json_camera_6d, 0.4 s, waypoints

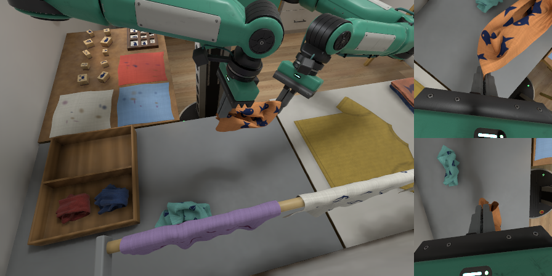R 41 -67 495, -24 56 79, -28 -82 50, 2. L 205 -85 564, -34 73 60, -70 -62 35, 2. Base. Camera 719, 3 -52 -85
{"right": {"position": [0.041, -0.067, 0.495], "rotation": [-0.931, 0.100, -0.350, -0.276, -0.821, 0.500], "gripper": 0.002}, "left": {"position": [0.205, -0.085, 0.564], "rotation": [-0.621, 0.299, -0.724, -0.704, -0.618, 0.349], "gripper": 0.002}, "base": [0.000, 0.000, 0.000]}

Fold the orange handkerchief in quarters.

{"right": {"position": [0.040, -0.058, 0.512], "rotation": [-0.976, -0.051, -0.212, -0.069, -0.850, 0.522], "gripper": 0.000}, "left": {"position": [0.219, -0.097, 0.547], "rotation": [-0.669, 0.473, -0.573, -0.719, -0.606, 0.340], "gripper": 0.000}, "base": [0.000, 0.000, 0.000]}
